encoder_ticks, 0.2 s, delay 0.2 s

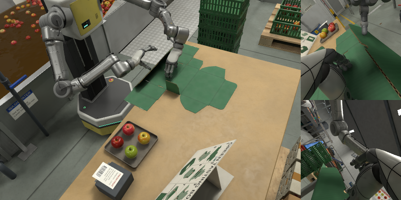R joints 24 37 -31 119 86 -34 -56, 577 -13 901, 44 65 -62, -8 72 69, 104, tips 9 -7 134, 25 112 135, 7 113 135, -11 113 131. L joints 61 30 -52 77 89 -67 -43, 696 29 818, 1 -1 -100, -1 100 -1, 89, tips 10 1 134, 25 -104 135, 6 -104 135, -11 -105 131. Torso joints 671. Base. Camera 1242 -938 1812, -40 52 -75, 85 52 -10
2321,2468,1699,3407,3028,1664,1412,104,9,-7,134,25,112,135,7,113,135,-11,113,131,2739,2384,1455,2919,3059,1286,1557,89,10,1,134,25,-104,135,6,-104,135,-11,-105,131,671,0,0,2048

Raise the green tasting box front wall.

2402,2466,1663,3310,3059,1594,1453,104,9,-10,133,25,112,135,7,112,136,-11,113,131,2740,2375,1448,2900,3058,1283,1549,92,10,2,134,25,-104,135,7,-109,136,-11,-105,131,670,0,0,2048
